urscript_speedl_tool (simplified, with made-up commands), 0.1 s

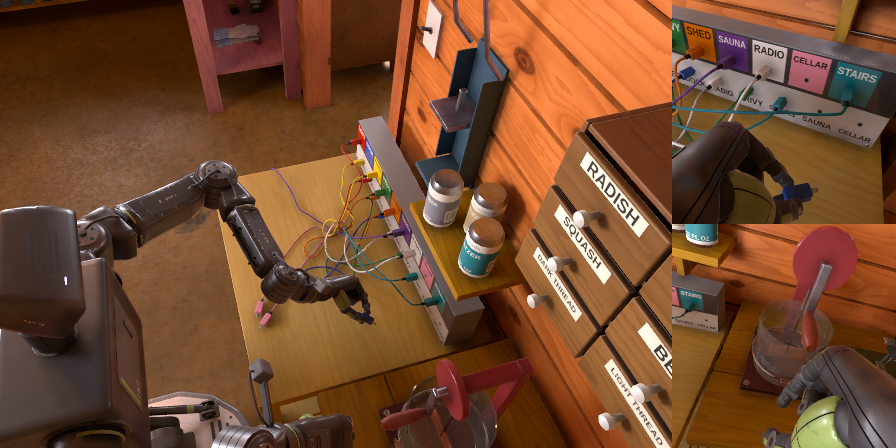R -7 870 280, -2 93 37, 100 0 5, 12, tips 15 28 125, 15 65 125, 6 44 74, -10 41 66, -22 39 59. L 72 1066 591, 55 74 -38, -56 -1 -83, 3, tips 15 -34 125, 16 -58 126, 7 -45 63, -10 -43 56, -22 -42 50. Base. Camera 1125, 1 78 62, 100 -1 0

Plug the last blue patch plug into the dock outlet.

right: speedl(in_tool([0.000, 0.000, 0.000, 0.00, 0.00, 0.00]), a=5)
right: rq_move(223)
right: set_thumb([0.000, 0.000, 0.000])
right: set_index([0.000, 0.000, 0.000])
right: set_middle([0.000, 0.000, 0.000])
right: set_ring([0.000, 0.000, 0.000])
right: set_little([0.000, 0.000, 0.000])
left: speedl(in_tool([-0.018, 0.058, -0.099, 0.00, 0.00, 0.00]), a=5)
left: rq_move(255)
left: set_thumb([0.000, 0.000, 0.000])
left: set_index([0.000, 0.000, 0.000])
left: set_middle([0.000, 0.000, 0.000])
left: set_ring([0.000, 0.000, 0.000])
left: set_little([0.000, 0.000, 0.000])
set_base([0.000, 0.000, 0.00])
